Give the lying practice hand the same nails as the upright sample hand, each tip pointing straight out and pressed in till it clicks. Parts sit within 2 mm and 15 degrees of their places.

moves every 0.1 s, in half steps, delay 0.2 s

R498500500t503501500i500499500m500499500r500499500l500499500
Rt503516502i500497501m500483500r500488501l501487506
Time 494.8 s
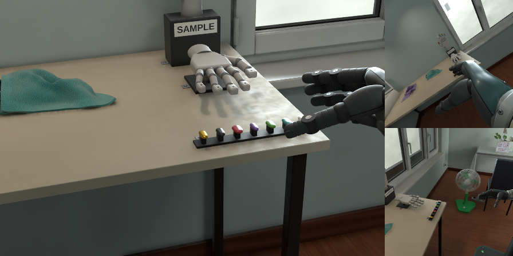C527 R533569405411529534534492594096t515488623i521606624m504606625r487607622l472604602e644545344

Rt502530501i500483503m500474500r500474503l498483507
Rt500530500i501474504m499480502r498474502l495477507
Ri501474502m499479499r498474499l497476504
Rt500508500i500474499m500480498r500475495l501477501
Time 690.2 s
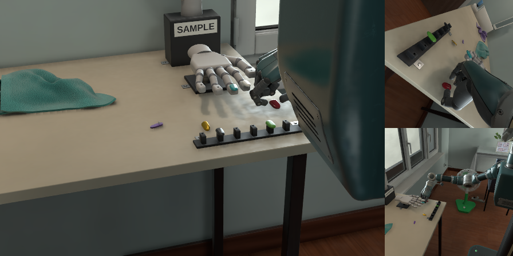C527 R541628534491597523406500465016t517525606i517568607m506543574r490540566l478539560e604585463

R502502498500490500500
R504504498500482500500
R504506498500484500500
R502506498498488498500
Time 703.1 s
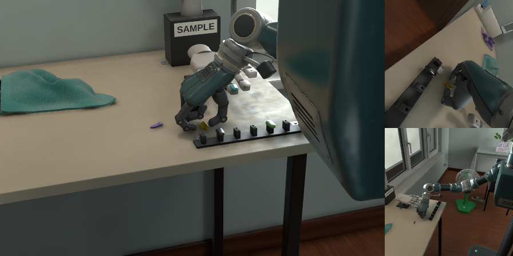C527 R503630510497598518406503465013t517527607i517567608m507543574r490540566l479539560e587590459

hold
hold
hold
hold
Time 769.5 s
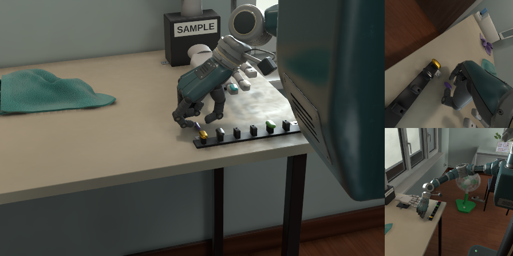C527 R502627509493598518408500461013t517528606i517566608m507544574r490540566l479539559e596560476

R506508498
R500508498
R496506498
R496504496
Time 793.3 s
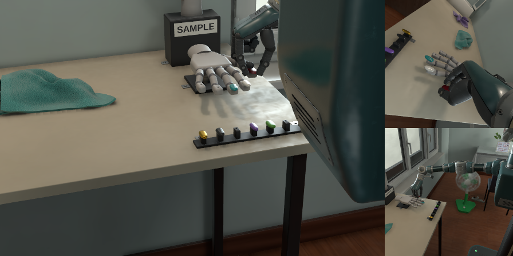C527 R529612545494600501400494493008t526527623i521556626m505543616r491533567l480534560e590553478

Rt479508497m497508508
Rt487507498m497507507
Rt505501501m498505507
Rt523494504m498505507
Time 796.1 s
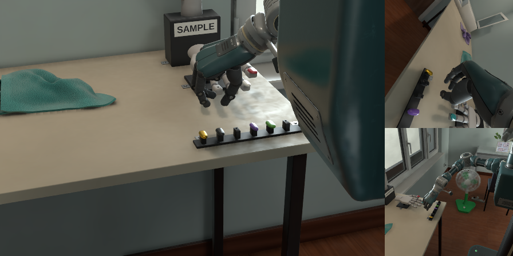C527 R508610502489593536401493488013t518524625i521558625m505546618r491533567l480534560e614543477

R483526471512500503500
R491520484
hold
hold
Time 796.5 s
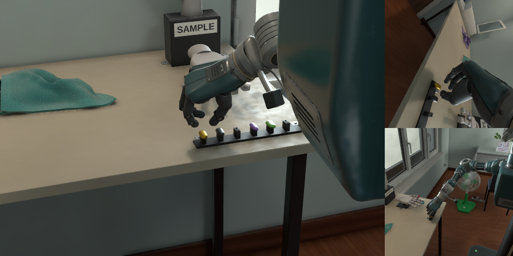C527 R502616492487588545401492487013t518524625i521558625m505546618r491533567l480534560e612555476

hold
R500514498
R500526496
R498526494
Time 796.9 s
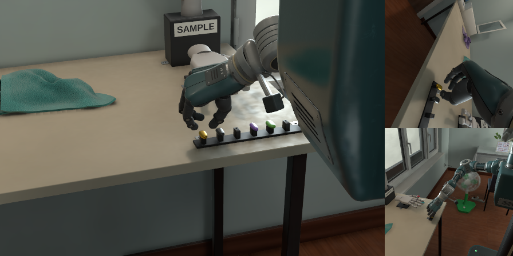C527 R502617491487588546401492487013t518524625i521558625m505546618r491533567l480534560e612556476

R498518496
R500510498
hold
hold
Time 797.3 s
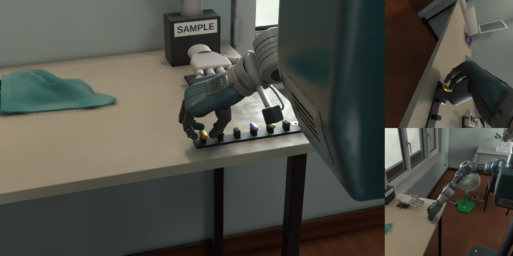C527 R502622491487588546401492487013t518524625i521558625m505546618r491533567l480534560e611560475

R498500496
hold
hold
Rm501501500
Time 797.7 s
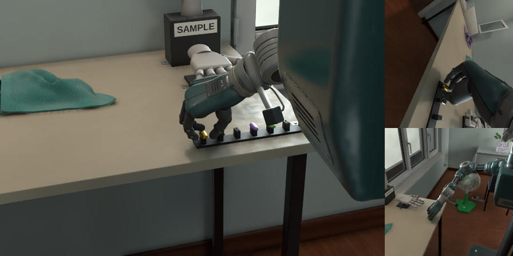C527 R502622490487588546401492487013t518524625i521558625m505546618r491533567l480534560e611560475

hold
hold
Rt500506500i500496500
Rm499500500
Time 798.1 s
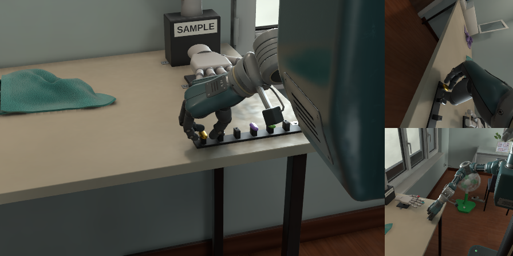C527 R502622490487588546401492487013t518524625i521558625m505547618r491533567l480534560e611560475

Rm499499501
Rm499499501
Ri500498500
Rt499503499
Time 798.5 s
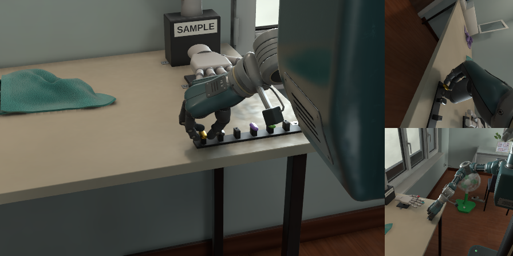C527 R502622490487588546401492487007t518529625i521555625m505546618r491533567l480534560e611560475

Rt499504499i499497500m500502500
Ri499496500m500503500
Rt499504499i499496499m501504500
Rt500504499i500495498
hold
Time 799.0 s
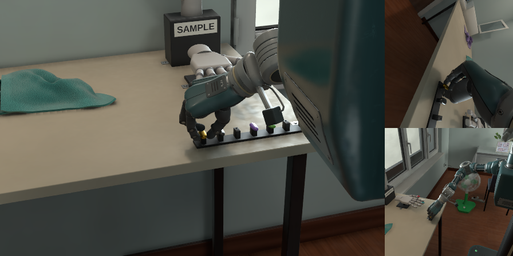C527 R502622490487588546401492487006t517530624i521555626m504546618r491533567l480534560e611560475

hold
hold
Rt502496500i500502500m499497501
Rt503494500i500503500m499495501
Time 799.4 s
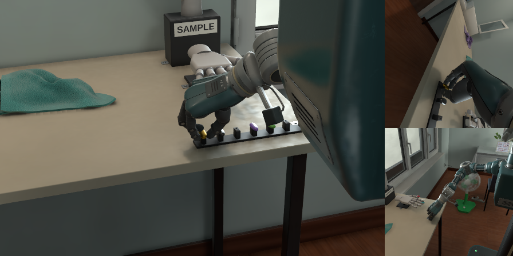C527 R502622490487588546401492487006t517530624i521554626m505548617r491533567l480534560e611560475

Rt504492500i500504500m499494501
Rt501497500i500501500
Rt499502500i500499500m500500501
Rt498504500m500505500
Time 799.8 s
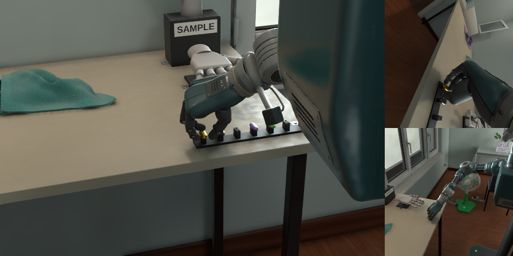C527 R502622490487588546401492487011t519524624i521557626m504544618r491533567l480534560e611560475

Rm500509499
Rm501512500
Rm502506499
Rm501498500
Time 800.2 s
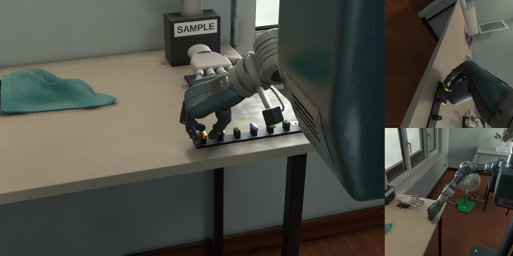C527 R502622490487588546401492487010t518526624i521556626m504546618r491533567l480534560e611560475

Ri500501500m500494500
hold
Rm499497500
R500498498m499497500
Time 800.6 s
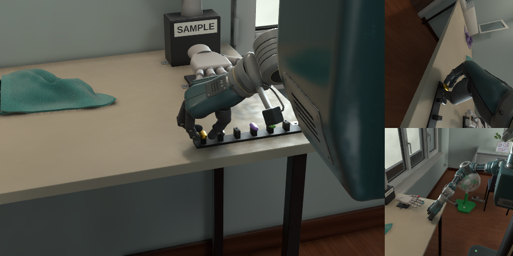C527 R502622490487588546401492487011t518527624i521556626m505549618r491533567l480534560e611560475

hold
Rm500499500
R498498498m500501500
hold
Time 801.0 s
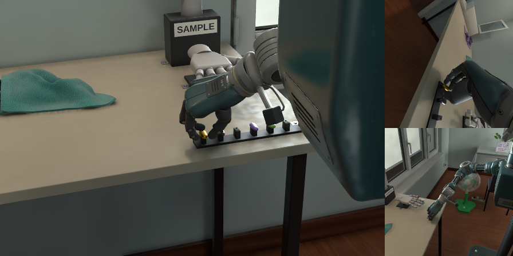C527 R502622490487588546401492487010t518527624i521557626m504545618r491533567l480534560e611560475

hold
Rt500503500i500498500
hold
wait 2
Rt499502500i500498499
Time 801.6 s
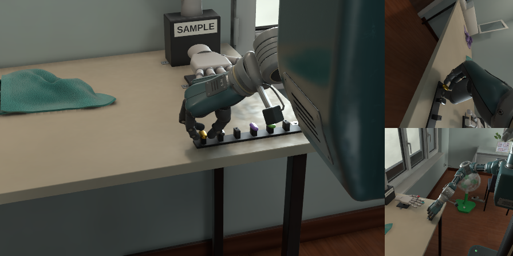C527 R502622490487588546401492487008t518528624i521556626m504546618r491533567l480534560e611560475

Rt498503500i500497498
Rt498504500i500496498
hold
Rt500505499
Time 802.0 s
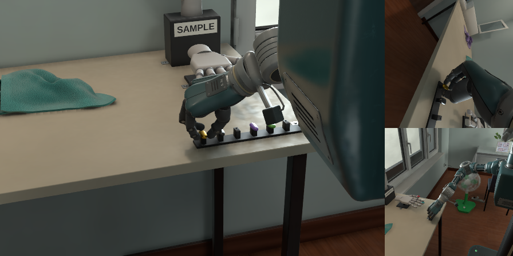C527 R502622490487588546401492487007t517529625i521554625m504546618r491533567l480534560e611560475

Rt501505498i499497500
Rt502504498
Rt502502499i499498500
hold
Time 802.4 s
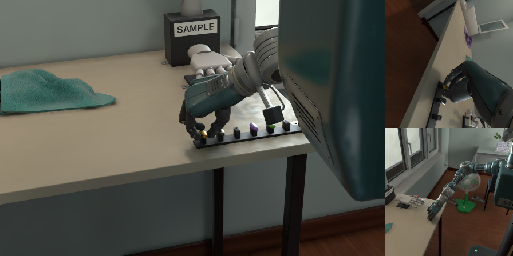C527 R502622490487588546401492487006t517530625i521554625m504546618r491533567l480534560e611560475

R500498498
R500494496
R500490496t499500500i501499499
R500488498t499500501
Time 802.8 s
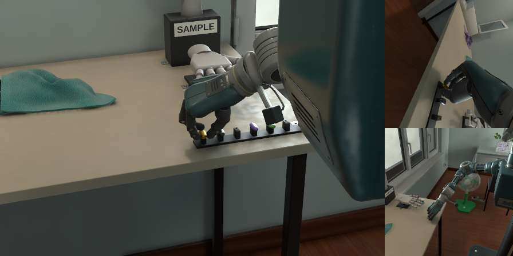C527 R502622490487588546401492487006t518530624i520555626m504546618r491533567l480534560e611560475

R498482498t499501501i502498498
R498472502t499502500
R503454516492500498500t500504499
R508442532482498495500i499498500
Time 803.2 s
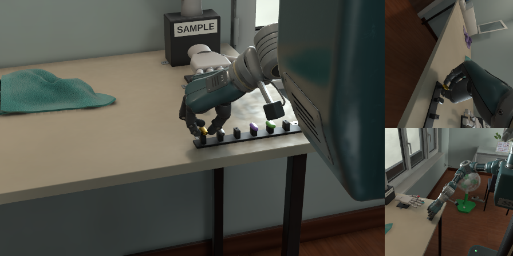C527 R502619490487588546401492487007t517528625i522554625m504546618r491533567l480534560e612558475

R513446555476498493500
R518456575474500495500e500452506
R518466585474500497500e504512498
R520480583474500497500e492532498
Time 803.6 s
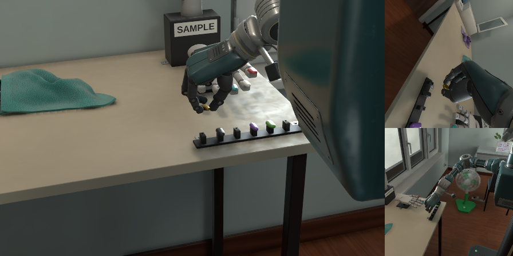C527 R504609497489593536401493487006t517530625i522555625m504546618r491533567l480534560e611543478

R520490573476498497500
R515496563480498497500
R510504548486500497500
R508508532490500497500
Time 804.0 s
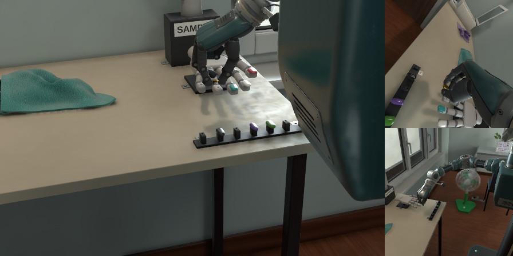C527 R509604515491598518401493488006t517530625i522555625m504546618r491533567l480534560e610547478

R505508516494500498500
hold
hold
hold
